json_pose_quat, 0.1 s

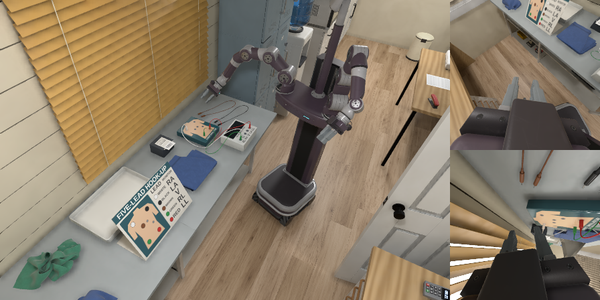R 373 -642 940, 75 -17 -64, -12 92 -38, 38. L 429 324 1256, 70 -18 -69, -45 -86 -24, 28. Base. Camera 1555 780 2253, -50 -50 -70, -73 68 4
{"right": {"position": [0.373, -0.642, 0.940], "rotation": [0.397, -0.134, 0.895, -0.153], "gripper": 0.038}, "left": {"position": [0.429, 0.324, 1.256], "rotation": [0.015, -0.880, 0.263, -0.395], "gripper": 0.028}, "base": [0.000, 0.000, 0.000]}

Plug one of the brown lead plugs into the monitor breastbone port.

{"right": {"position": [0.367, -0.644, 0.897], "rotation": [0.412, 0.005, 0.905, -0.104]}, "left": {"position": [0.429, 0.325, 1.256]}}
